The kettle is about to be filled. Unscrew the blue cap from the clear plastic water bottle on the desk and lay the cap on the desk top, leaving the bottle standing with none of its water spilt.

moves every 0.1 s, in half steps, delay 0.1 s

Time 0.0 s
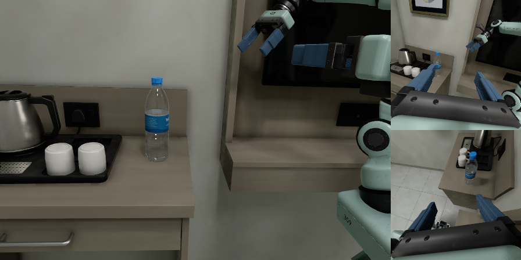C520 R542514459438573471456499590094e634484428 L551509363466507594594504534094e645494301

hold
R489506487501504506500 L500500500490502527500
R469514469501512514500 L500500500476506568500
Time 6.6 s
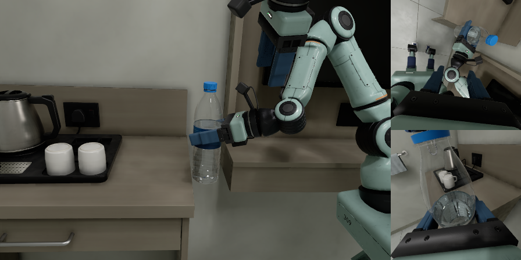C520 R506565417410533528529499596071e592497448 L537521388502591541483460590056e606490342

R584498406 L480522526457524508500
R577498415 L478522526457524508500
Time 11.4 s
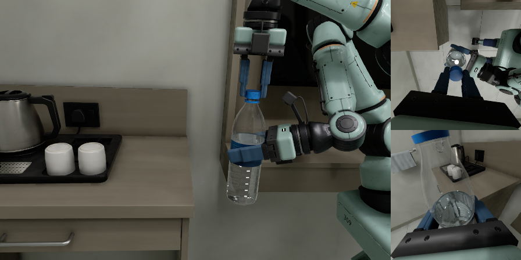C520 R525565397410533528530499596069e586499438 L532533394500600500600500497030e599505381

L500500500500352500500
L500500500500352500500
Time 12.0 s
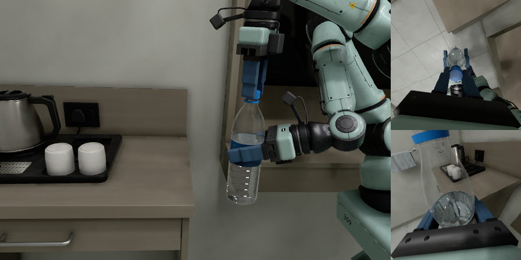C520 R525565397410533528530499596069e586498438 L532533394500600500552500585030e599506382

hold
hold
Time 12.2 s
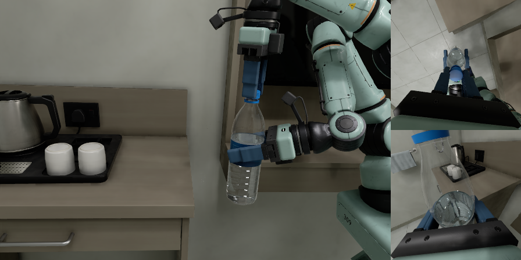C520 R525565397410533528530499596069e586498438 L532533394500600500550500586030e599506383

L500500500500500500516
hold
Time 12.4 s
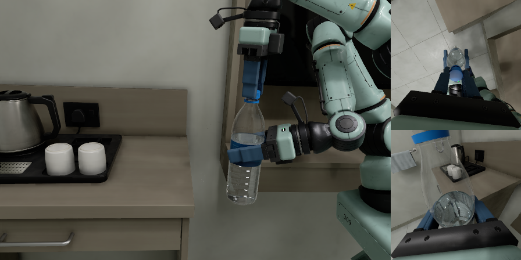C520 R525565397410533528530499596069e586498438 L532533394500600500550500586030e599506383

hold
hold
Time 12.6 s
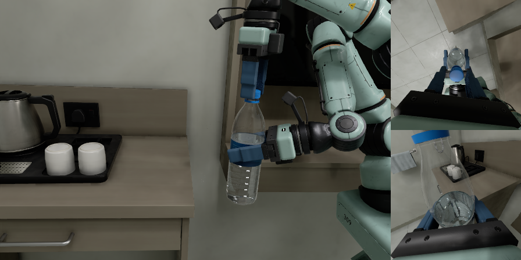C520 R525565397410532528530500595069e586498438 L532533394500600500550500586046e599506383

L500500500500506500500
R500498500500498500500 L500500500500546500500
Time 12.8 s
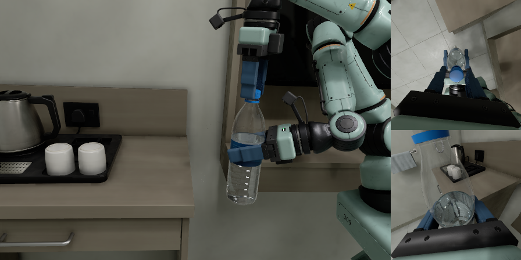C520 R525565397410532528530500596069e586498438 L532533394500600500550500586046e599506383

L500500500500590500500
L502500500502628500500
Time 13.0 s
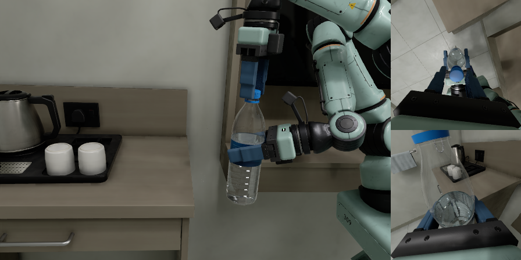C520 R525565397410532528529500596069e586498438 L532533394500600500560500580046e599506382

L502498500500642500500e502488482
L502498500500646500500
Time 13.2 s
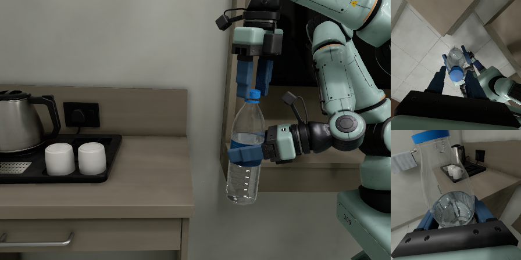C520 R525565397409532527529500596069e586498438 L532533394500600500585500553046e599505381

L500498500500648500500
L500500500500648500500
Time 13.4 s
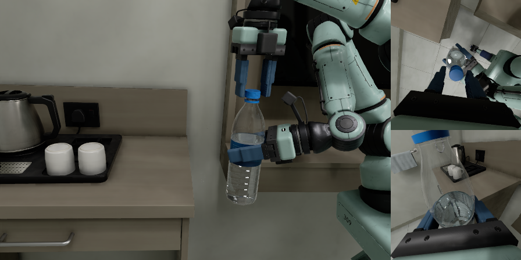C520 R525565397409532527529500596069e586498438 L532533394500600500599500515046e599504379

L500500498500648500500e498490482
L500500498500646500500
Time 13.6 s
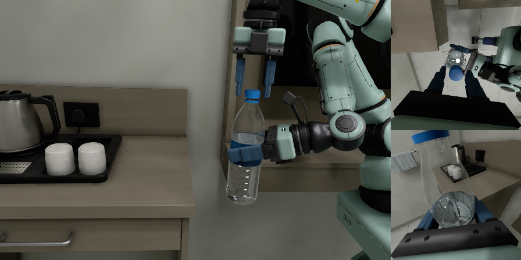C520 R525565397409532527529500596069e586498438 L532533394500600500599500483046e599503377

L502500500500646500500
L500500500500646500500
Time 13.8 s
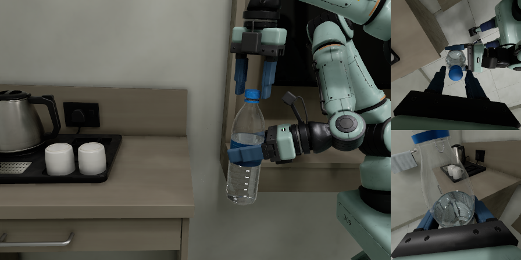C520 R525565397409532527529500596069e586498438 L532533394500600500583500445046e599502376

L500500500500640500500
L500500500500602500500
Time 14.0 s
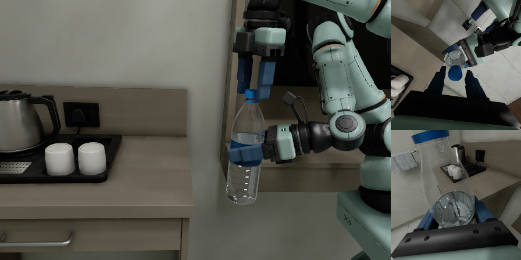C520 R525565397409532527529500596069e586498438 L532533394500600500546500411046e599501374

hold
hold
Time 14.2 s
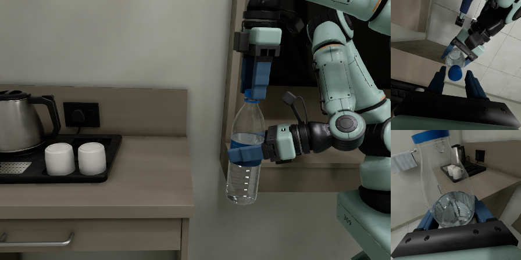C520 R525565397409532527529500596069e586498438 L532533394500600500517500401046e599500372

L500500500500504500474
hold
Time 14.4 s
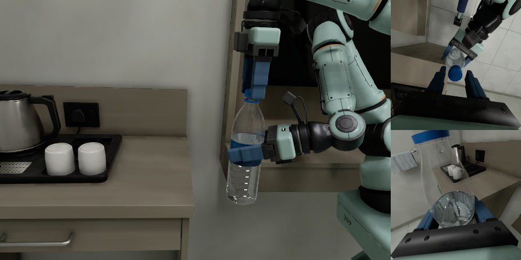C520 R525565397409532527529500596069e586498438 L532533394500600500513500401043e599500372

L500500498
hold
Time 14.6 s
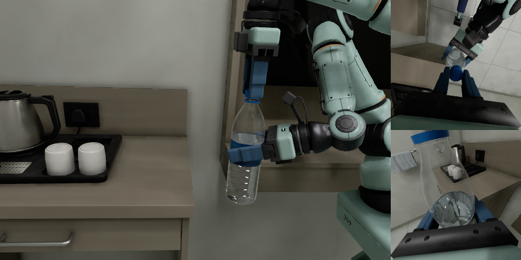C520 R525565397409532527529499596069e586498438 L532533394500600500512500401030e599500372

L500500498500492500500
L500500498500454500500
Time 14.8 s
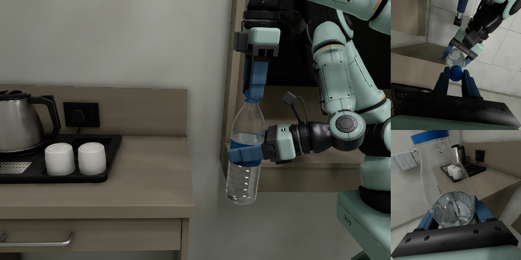C520 R525565397409532527529499596069e586498438 L532533394500600500512500401030e599500372

L500500500500408500500e502508520
L500498500498372500500
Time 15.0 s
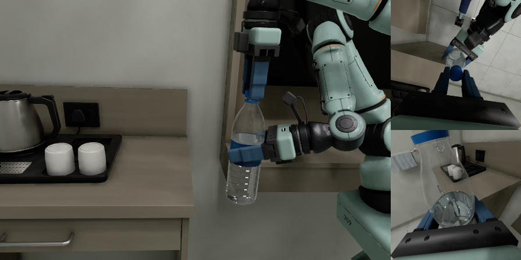C520 R525565397409532527529499596069e586498438 L532533394500600500524500403030e599500372

L500498500498358500500
L500498500498354500500
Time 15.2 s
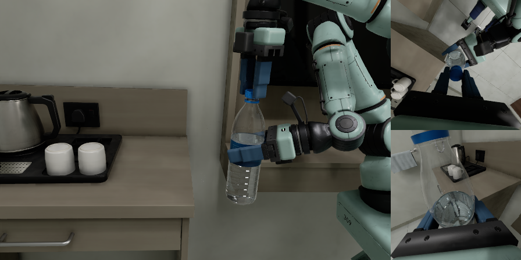C520 R525565397409532527529499596069e586498438 L532533394501600500558500418030e599501374

L500500500500354500500
L500500500500352500500e504512524
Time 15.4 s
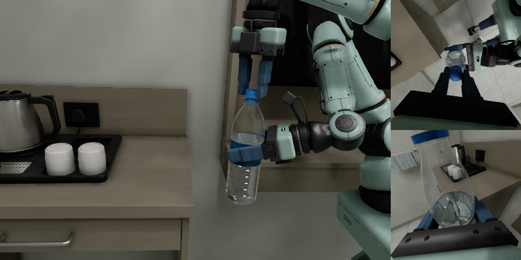C520 R525565397409533527529499596069e586498438 L532533394501600500585499448030e599502375

L500500500498352500500
L500498500498352500500
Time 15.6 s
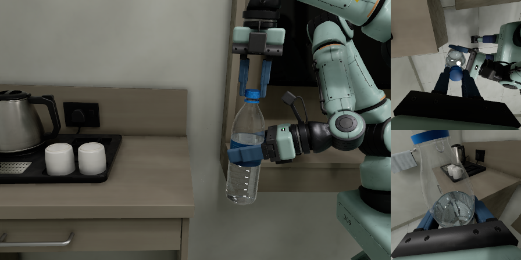C520 R525565397410533527529499596069e586498438 L532533394501600501599499487030e599503377

L500500500498352500500
L500500498498352500500
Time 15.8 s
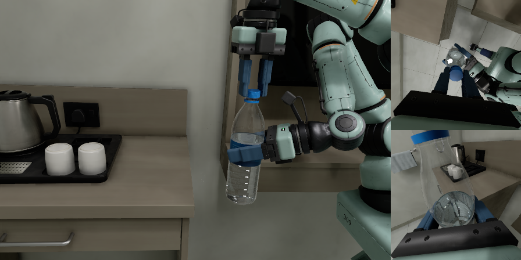C520 R525565397410533527529500596069e586498438 L532533395501600501596499528030e599504379

L500498498498360500500e500516520
L500494498498400500500
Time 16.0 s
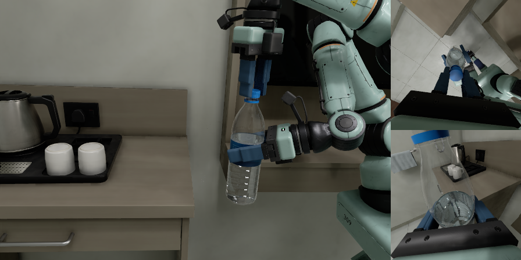C520 R525565397410533527529500596069e586498438 L532533394501600501576499565030e599505380

L500490500500444502500
hold
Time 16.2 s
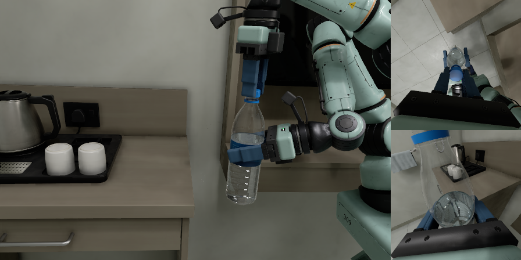C520 R525565397410533527529499596069e586498438 L532532394500600500554499584030e599506382

hold
L500498500500500500500
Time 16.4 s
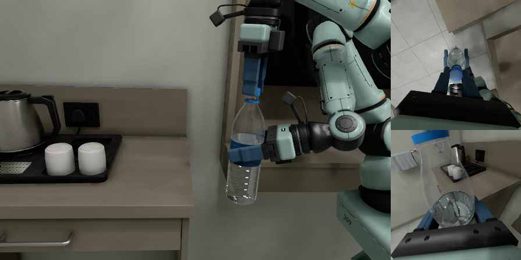C520 R525565397409532527529500596069e586498438 L532532394500600501550500587030e599506382

hold
L500500500
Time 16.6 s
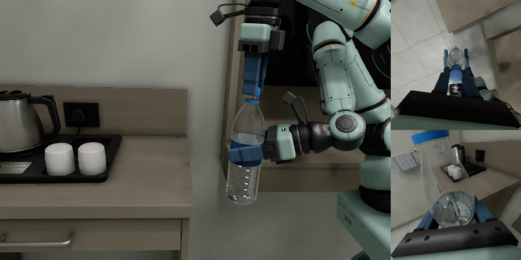C520 R525565397409532527529500596069e586498438 L532532394500600501550500587030e599506382

hold
L500494500
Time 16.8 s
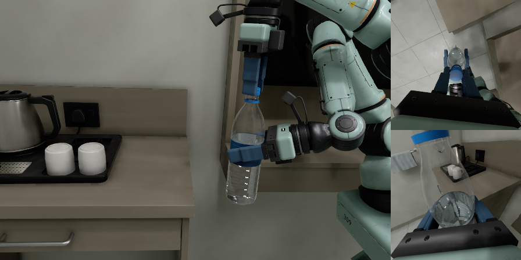C520 R525565397409532527529500596069e586498438 L532532394500600501550500587030e598506382

L500482500
L500474500
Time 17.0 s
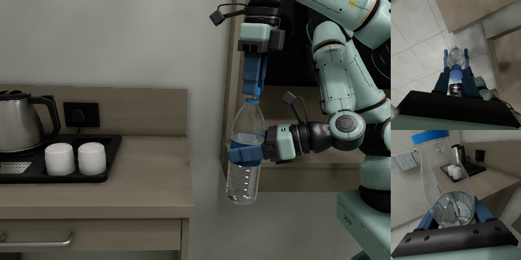C520 R525565397409532527529500596069e586498438 L532531394500600501550500587030e598506382

L500472500e477496472
R491498511 L502478500e483494471
